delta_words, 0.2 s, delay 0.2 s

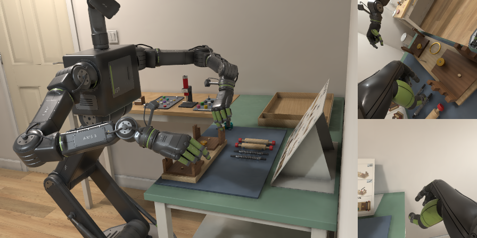R 27 433 947, 69 70 19, 57 -36 -74, 19, tips 15 23 124, 16 71 126, 7 44 74, -10 40 66, -22 39 59. L 139 492 1352, 21 97 -13, 61 -3 79, 19, tips 15 -23 124, 15 -70 125, 6 -44 74, -10 -40 66, -22 -39 60. Base. Camera 608, -3 31 95, 100 9 0

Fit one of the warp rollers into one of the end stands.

R right 0 open 1t500500500i501500500m500500500r500500500l500500500 L right 68 down 25 tipnear 6 ccw 9 tipright 8 close 1t500500500i499500500m500500500r500499500l500499500 B500500500
